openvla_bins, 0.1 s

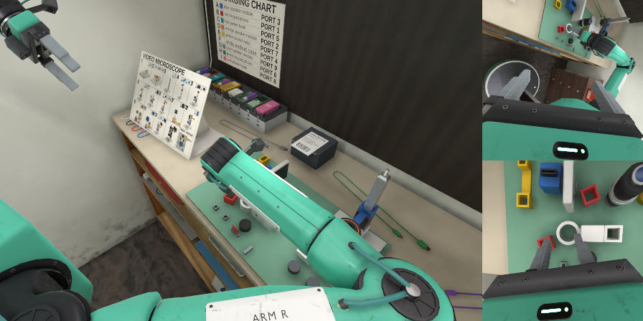R 8 83 728, 23 42 88, 78 47 -42, 41. L -378 -190 578, 64 69 34, 55 -9 -83, 110. Camera 651, -3 -73 -68

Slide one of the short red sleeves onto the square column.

119 128 137 130 125 116 95 128 128 128 128 128 128 255
